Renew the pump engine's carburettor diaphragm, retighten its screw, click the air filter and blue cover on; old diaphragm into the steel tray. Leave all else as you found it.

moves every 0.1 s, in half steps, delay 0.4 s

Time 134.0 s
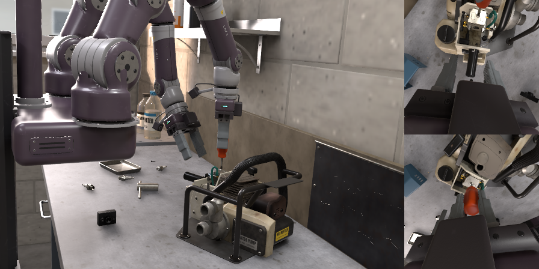C512 R523572552500600500514500401025e493466513 L504586569542582461432500427050e465472582

R498506498500388500500
R498506498500390500500
R498506498500390500500
R498506498500388500500
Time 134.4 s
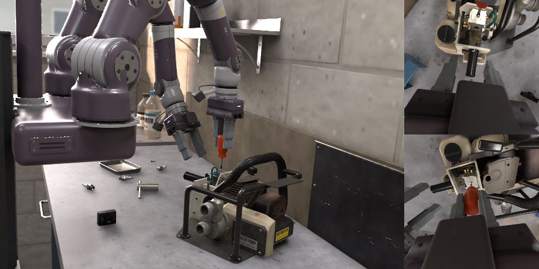C512 R523572552500600500582500443025e493466513 L504586569542582461432500427050e465472582

R498506498500388500500
R498506498502390500500
R498506498502388500500
R498506498500388500500
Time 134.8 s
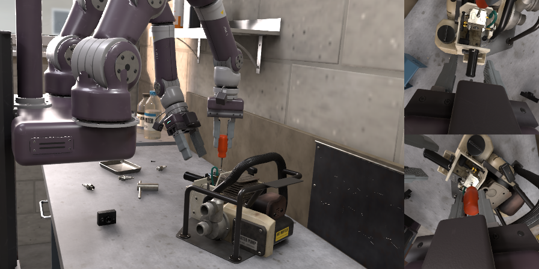C512 R523572552500600499598500522025e493467513 L504586569542582461432500427050e465472582

R498506498500388500500
R498506498500390500500
R498506498500390500500
R498506498500388500500
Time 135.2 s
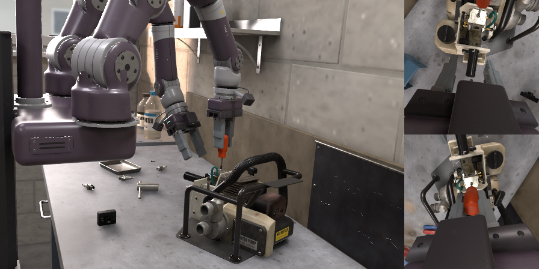C512 R523572552500600500550500587025e493467513 L504586569542582461432500427050e465472582

R498506498500396500500
R498506498500436500500
hold
R498506496502494502500
